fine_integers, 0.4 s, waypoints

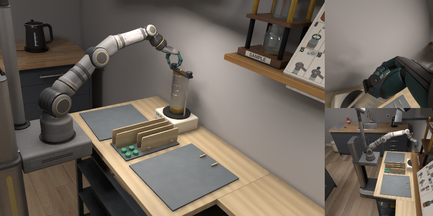R 697 54 1170, 27 2 -96, 68 -72 17, 25, tips 10 18 104, 20 56 106, 6 56 105. Base. Camera -255 -1155 1663, 54 72 -44, 82 -56 8
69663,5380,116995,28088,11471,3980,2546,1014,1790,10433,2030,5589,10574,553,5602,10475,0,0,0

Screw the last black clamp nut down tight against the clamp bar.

69626,5484,117121,28223,11128,4001,1061,1566,3294,10136,1909,4846,10372,540,5170,10341,50,5,1
